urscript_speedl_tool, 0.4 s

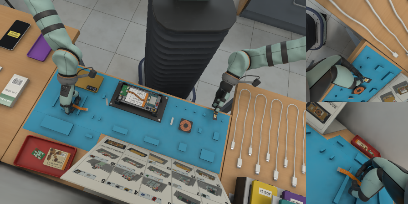R -241 721 252, 11 99 -9, -40 -4 -92, 4, tips 15 27 91, 15 51 92, 6 36 62. L 292 684 238, -45 6 -89, 5 -99 -9, 0, tips 14 -35 104, 15 -44 105, 5 -38 52. Base. Camera 724, 7 93 36, 100 -8 0

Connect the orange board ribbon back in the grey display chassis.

speedl(in_tool([-0.001, 0.000, 0.002, 0.00, 0.00, 0.00]), a=5) # right
rq_move(255) # right
set_thumb([0.000, -0.001, -0.001]) # right
set_index([0.000, -0.006, 0.000]) # right
set_middle([0.000, 0.000, 0.000]) # right
speedl(in_tool([0.000, 0.000, 0.000, 0.00, 0.00, 0.00]), a=5) # left
rq_move(255) # left
set_thumb([0.000, 0.000, 0.000]) # left
set_index([0.000, 0.000, 0.000]) # left
set_middle([0.000, 0.000, 0.000]) # left
set_base([0.000, 0.000, 0.000])
